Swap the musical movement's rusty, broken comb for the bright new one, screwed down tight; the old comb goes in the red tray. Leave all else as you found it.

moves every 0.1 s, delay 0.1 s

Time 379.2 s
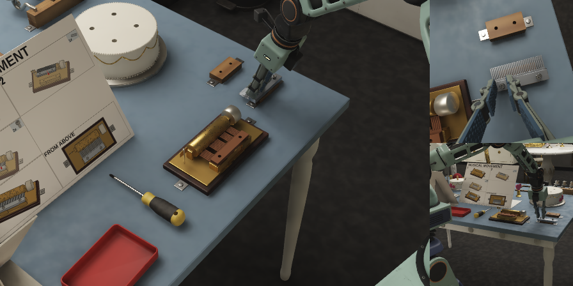C547 R527763537474595519561500580020e586643467

R499478498500500500526e504486495
R497468491e503476490
R494465481500500499540e501468485
R489470468500500499540e496464481
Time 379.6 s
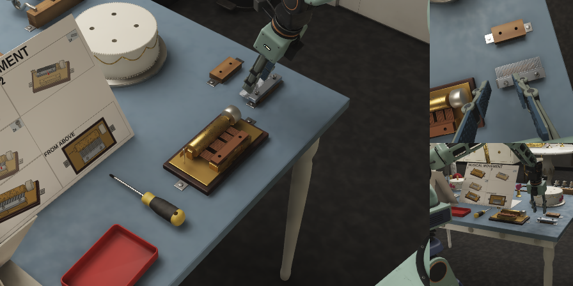C547 R526751533475595520561500580058e588633463

R485479457499500500540
R484489451499500499540
R483495450499500499540
R483500450498500500529
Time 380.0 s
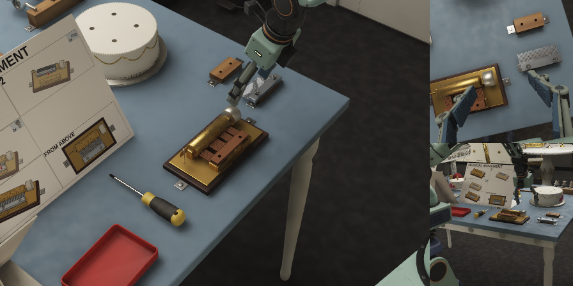C547 R520745512476595520561499579115e582619453

R483504450
R485509454499500499500
R486514460
R491519474
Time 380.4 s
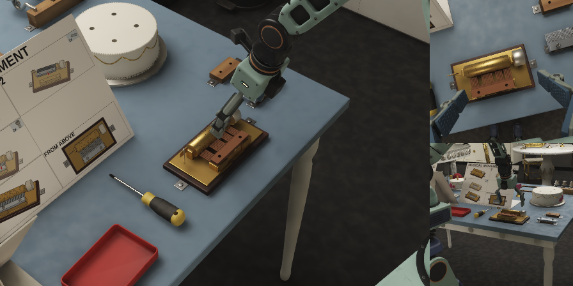C547 R514748492476595519561500579129e573613444

R496520488
R499513497
R500505499
hold
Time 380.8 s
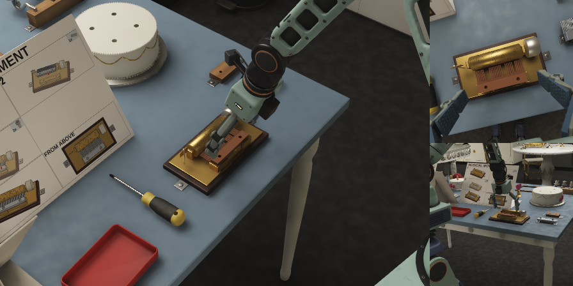C547 R513754489476595518561500579129e568615445

hold
R500508500
R500515499
R499517500
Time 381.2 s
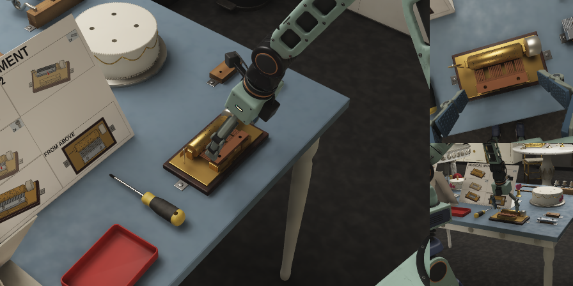C547 R513758489476595518561500579129e567617446

R499514500
R500508500
R500502500
hold
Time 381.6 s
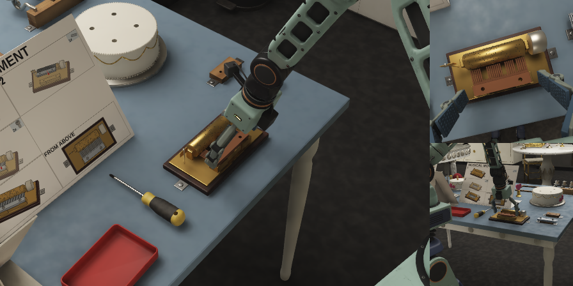C547 R513761489476595518561500579129e565619447

R500500500500500500460
R500500500500499500460
R500500500500500500460
R501500500500500500460
R500500500500500500460
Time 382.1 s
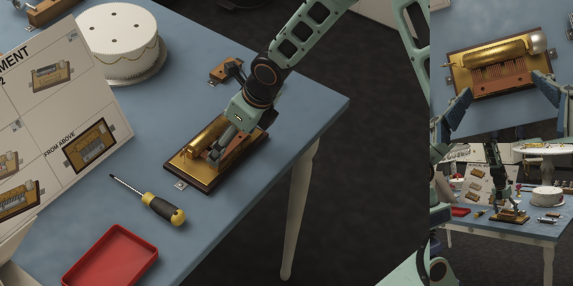C547 R513761489476595518561500579109e565619447

R500500500500500500490
R500500500500500500490
R500500500500500500490
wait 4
R500490500
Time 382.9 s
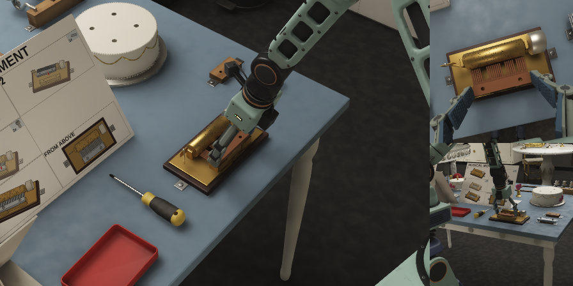C547 R513761489476595518561500579109e565619447

R500479499
R498469494
R495468486
R489475470500499500500
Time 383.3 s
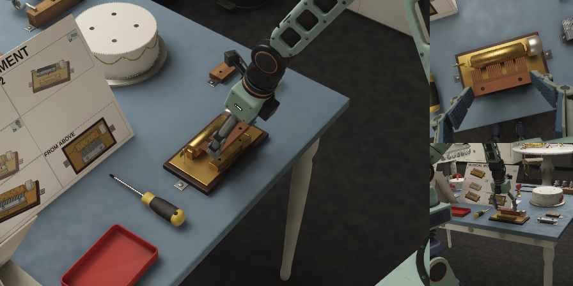C547 R512750486476595518561500579109e569612442

R483484453
R479492445500499500500
R477497444499498500500
R475500446
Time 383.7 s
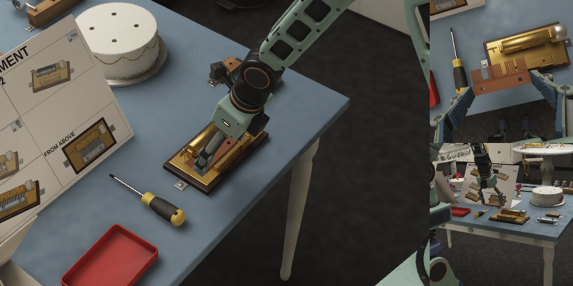C547 R504746464476595518559500581109e560604426

R471500447499499500500
R467499448500498500500
R464499451
R460499454500498500500
